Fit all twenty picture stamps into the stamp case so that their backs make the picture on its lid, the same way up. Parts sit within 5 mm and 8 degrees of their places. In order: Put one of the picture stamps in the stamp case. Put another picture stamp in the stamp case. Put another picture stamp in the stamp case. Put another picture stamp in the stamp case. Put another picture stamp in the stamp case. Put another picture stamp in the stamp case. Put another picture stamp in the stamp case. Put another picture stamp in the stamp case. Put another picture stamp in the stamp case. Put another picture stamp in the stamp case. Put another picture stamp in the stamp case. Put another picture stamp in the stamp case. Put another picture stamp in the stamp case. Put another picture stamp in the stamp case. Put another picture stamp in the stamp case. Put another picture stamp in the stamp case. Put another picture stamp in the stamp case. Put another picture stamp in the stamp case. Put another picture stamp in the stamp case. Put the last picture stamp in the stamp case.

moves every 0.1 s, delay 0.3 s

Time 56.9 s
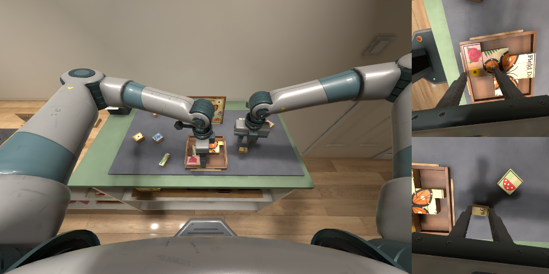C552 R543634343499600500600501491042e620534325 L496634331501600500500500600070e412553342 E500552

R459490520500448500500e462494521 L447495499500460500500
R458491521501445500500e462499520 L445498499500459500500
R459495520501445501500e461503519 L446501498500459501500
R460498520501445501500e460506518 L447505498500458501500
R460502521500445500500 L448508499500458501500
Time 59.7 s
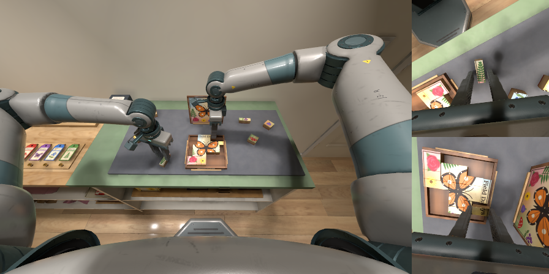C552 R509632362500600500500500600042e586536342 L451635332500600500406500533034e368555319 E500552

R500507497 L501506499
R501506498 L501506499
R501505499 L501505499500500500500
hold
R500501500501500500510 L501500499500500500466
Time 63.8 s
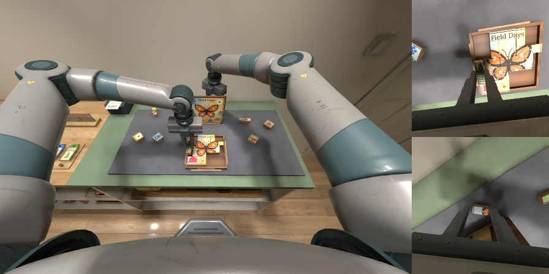C552 R510636413500600500577500436056e558546346 L479633343500600500600500499020e397548337 E500552

R500505498 L501506498
R500504498 L500505499
hold
R501500499501501500460 L500501499500500500510
R501499499501501500460 L500499499500500500506
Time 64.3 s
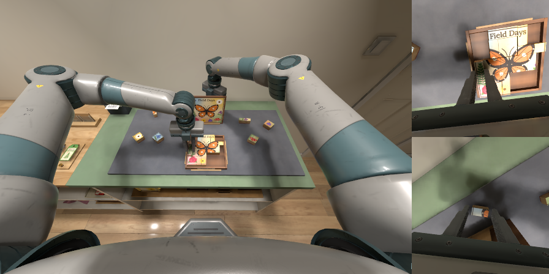C552 R510639413500600500577500436056e558548345 L481637342500600500600500499020e398551337 E500552

R501499499500500500460 L500499499
R500499499500500500490
R500496498500500500490 L500498499
R500484498500500500490 L500490499
R503471498 L499481500500499500500
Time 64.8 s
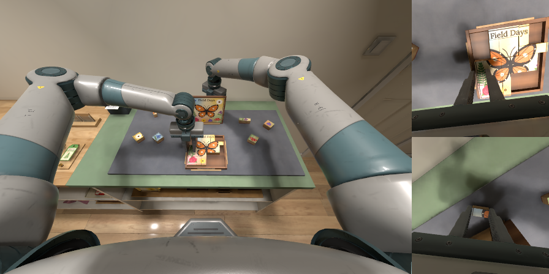C552 R510640413500600500576500435042e558549345 L480637342500600500600500499026e398551337 E500552

R514469498500498501500 L494480507500494500500
R528476495500496500500 L487485515500488500500
R549481491500493500500 L477491528500478500500
R562482483500490500500 L470493537500471500540
R569482471499487500500 L464494543500466500540
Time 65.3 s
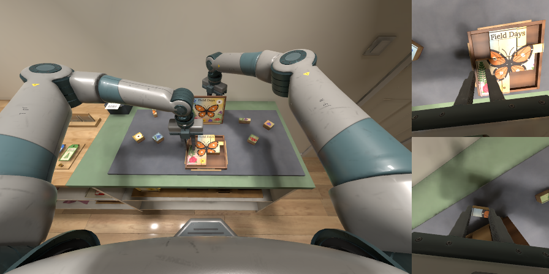C552 R512632413500600500577500436042e563542345 L479632344500600500600500503026e396548336 E500552

R565483458499485500500 L462495544500465501540e479498490
R551485444499484500500 L461496544501465501519e483498491
R534488433499483500500 L461497545501465501500e487499493
R510492426499482500500e543481478 L461498546501465500500e489500494
R487496425499482500500e523485486 L461499546501465500500
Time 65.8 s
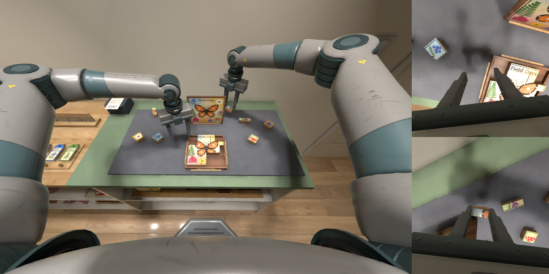C552 R537625402500600501587501451042e595532338 L465630360500600499589500546078e386547331 E500552

R465500431498484500500e499489498 L460501546501465500500
R449503439498485500500 L460502545501465500500
R437506449498487500500 L461503545500465500500
R430508458499488500500 L461504545501465501500
R426508468500489500500 L462505545501465501500
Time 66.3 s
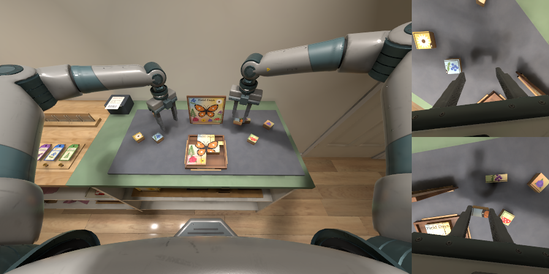C552 R536622373500600501597501474042e605525333 L448629381500600499553500585078e382547329 E500552

R424509475500490500500e432508522 L462505545501465501500
R422510483500491501500e428509519 L462506545501465501500
R423510488500492501500 L463507543501467501500
R434510492500494501500 L469508536501472501500
R450509495500495501500 L477507528501478501500
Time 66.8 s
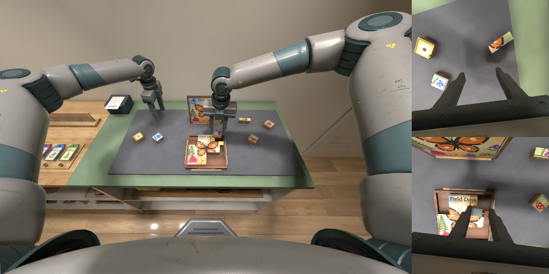C552 R506626357501600500600499491042e579526341 L431632401501600499502501600078e386550331 E500552

R472505498 L488503516501487501500
hold
R498499499
hold
hold
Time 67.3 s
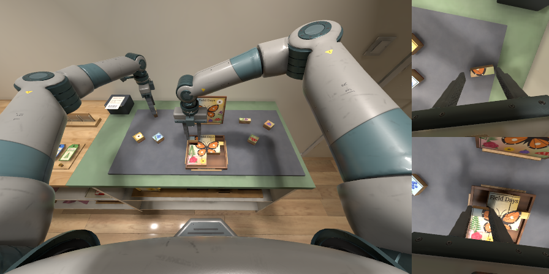C552 R483630354500600499600500499042e561531344 L420635414500600499467501594078e393553334 E500552

hold
hold
R502506499 L501501499
R503512499501500500500 L501504499501500500500
R504514498 L501506499
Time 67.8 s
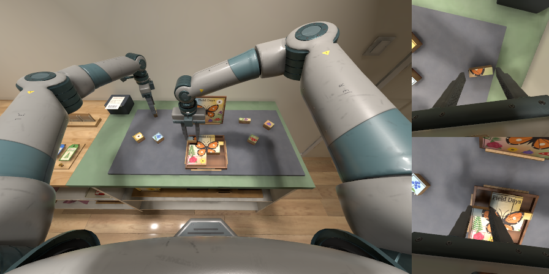C552 R482630355500600500600500499042e561531344 L420635414500600500467500594078e393553335 E500552

R505511496 L501506499
R505508496 L500505499
R503507497 L501505499
R501506499 L501505499
R500505499 L501504499
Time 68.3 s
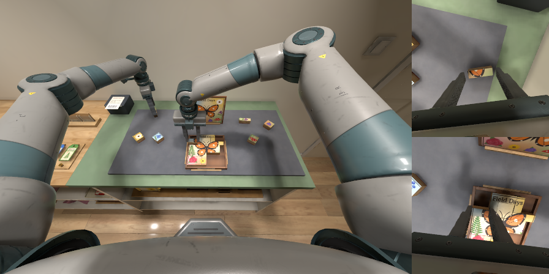C552 R483635354500600500600500499042e561533345 L420637415500600500467500594078e393555334 E500552

L501502499
R501500499500500500510 L501500499500500500460
R501499499500500500506 L501499499500500500460
L501499498500500500460
L501499498500500500490
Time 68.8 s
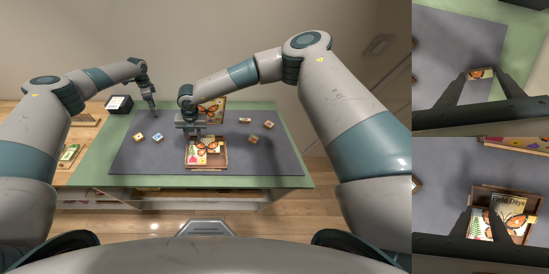C552 R483637354500600500600500499044e561535345 L420640415500600500467500594077e393556334 E500552

R501498499 L501496498500500500490
R501489499 L501484499500500500490e503490501
R503481500 L502472498500501500500
R512480503500502500500 L510470491500506500500
R525486506500505500500 L521479480500512500500
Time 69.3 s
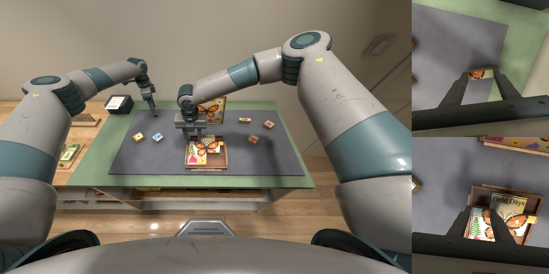C552 R483637354500600500600500499048e561534345 L420639415500600500467500594064e393555334 E500552

R543491511500509500500 L536487467500521500500
R557493517500513500508 L548490457500529500500
R566494520500515500500e556493490 L555491451499534500500e493492496
R568495520500515500500 L558491448499535500500e499492500
R568496519500515500500 L558493448499535500500e504494502
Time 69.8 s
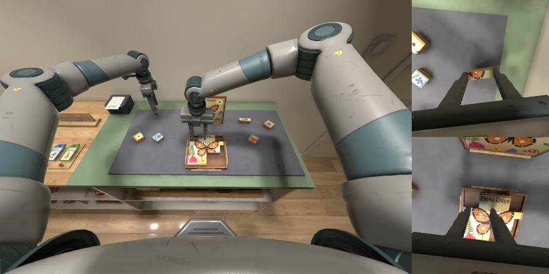C552 R496631358500600500600500490056e573530343 L430630406500600501488499599064e388549332 E500552

R568497519500515499500 L557494448499535499500e508498505
R568499520500515499500 L557495449499536499500e514499507
R568500521500515499500 L557496448499536499500e519498510
R568501520500515500500 L558497448499535500500
R568501520500515500500 L558498448499535500500
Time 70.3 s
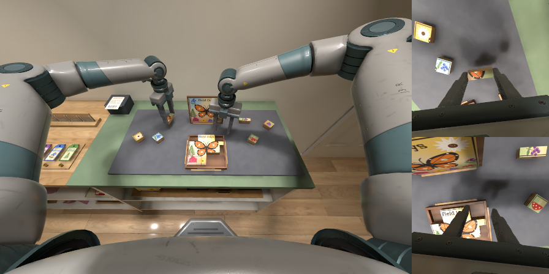C552 R525629367500600500595500468056e597528337 L454628384500600501540499592064e387546332 E500552

R568502520500515500500 L558499448499535500500
R567504520500515499500 L557500448499535500500
R567505520500515499500 L557501449499535499500e540502515
R566506520501514499500e527508482 L556502449500535499500
R567506520501514500500e524510484 L556504449500535499500
